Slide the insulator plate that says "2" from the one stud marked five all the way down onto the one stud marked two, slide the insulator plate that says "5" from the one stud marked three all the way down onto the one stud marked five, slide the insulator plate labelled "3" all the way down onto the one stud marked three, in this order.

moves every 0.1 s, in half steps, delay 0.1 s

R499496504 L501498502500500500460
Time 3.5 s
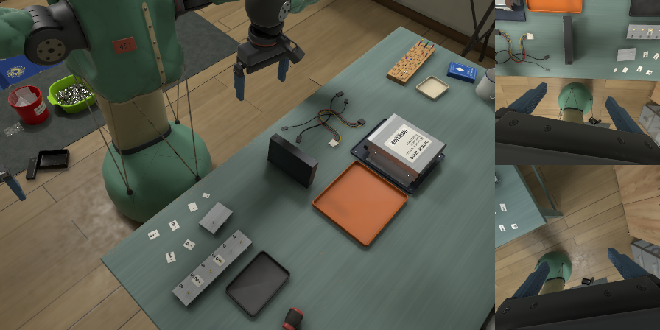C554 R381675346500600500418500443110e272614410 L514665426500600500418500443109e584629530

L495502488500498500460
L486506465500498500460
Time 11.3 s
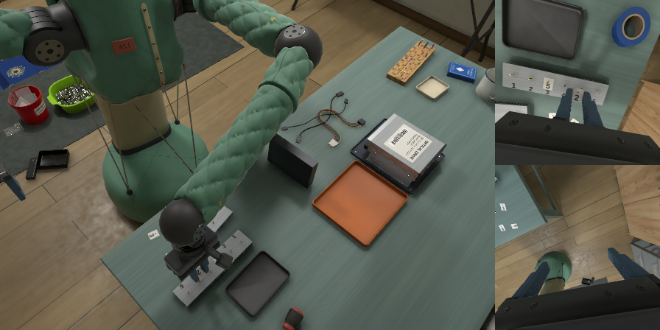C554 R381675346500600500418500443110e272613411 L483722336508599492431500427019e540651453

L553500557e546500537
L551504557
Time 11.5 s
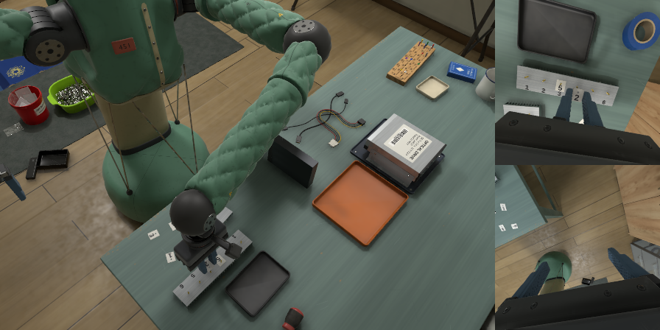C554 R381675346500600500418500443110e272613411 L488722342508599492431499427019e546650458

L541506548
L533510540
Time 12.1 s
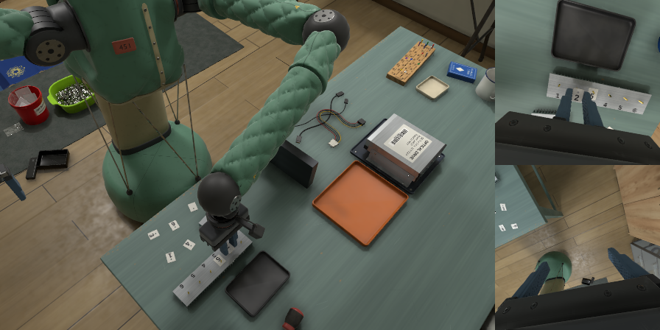C554 R381675346500600500418500443110e272613411 L497726352508599492431500427019e555651466

L499496502
hold
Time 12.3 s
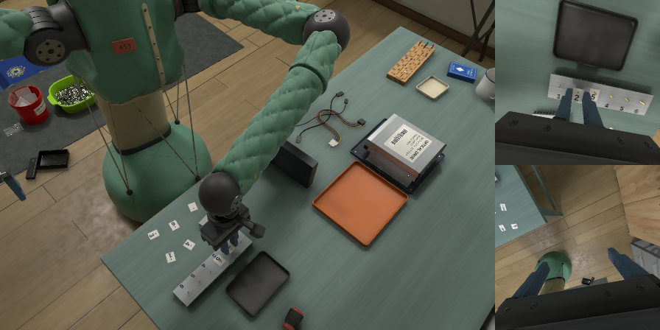C554 R381675346500600500418500443110e272613411 L497726352508599492431500427019e555651466

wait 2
L499498502
L498498501
hold
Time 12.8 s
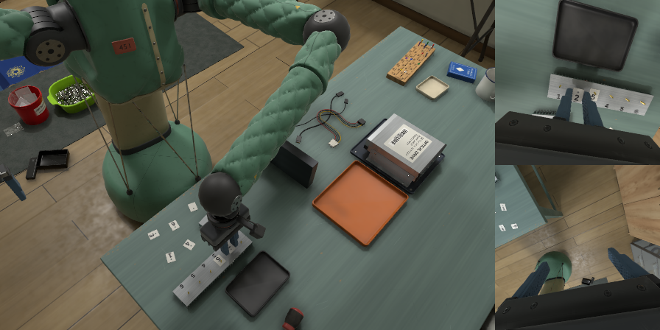C554 R381675346500600500418500443110e272614411 L497726352508599492431500427019e555651466

L499496502
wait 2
L501498502500498500500
L503500503
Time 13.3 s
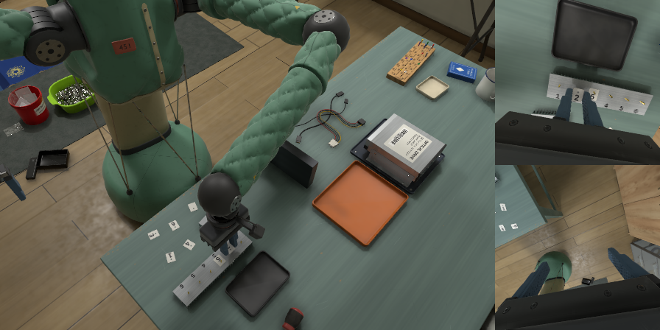C554 R381675346500600500418500443110e272613411 L497726352508599492431500427019e554651465

L501502502
L501502502
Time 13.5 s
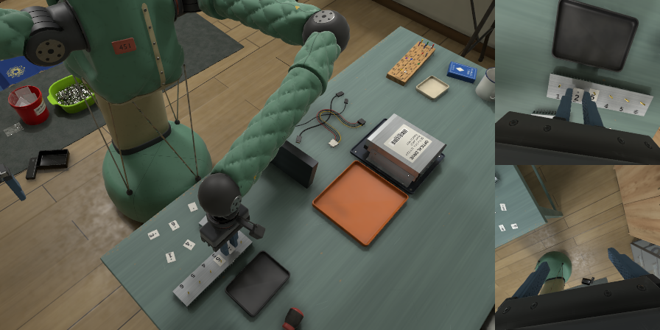C554 R381675346500600500418500443110e272613411 L497726352508599492432500427019e555651465

L499502504
L501502504
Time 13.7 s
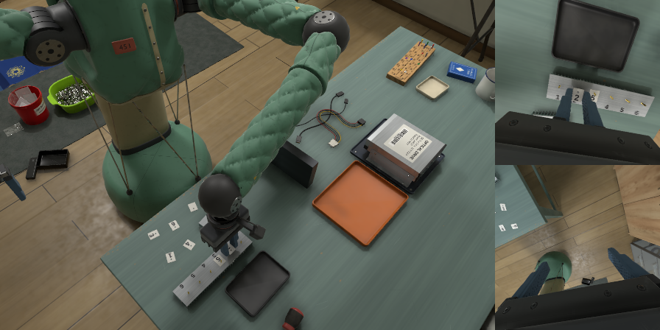C554 R381675346500600500418500443110e272613411 L497727352508599492432500427019e555651465

L499506502503500503500e489510487
L499508502507500506500
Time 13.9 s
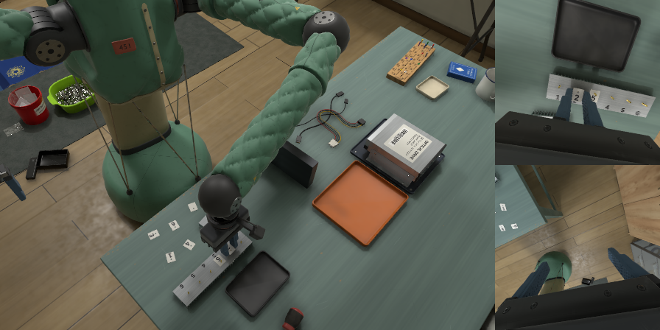C554 R381675346500600500418500443110e272613411 L497728352508599493432500427019e554652465

L499508502510500511500
L501510502511500513500
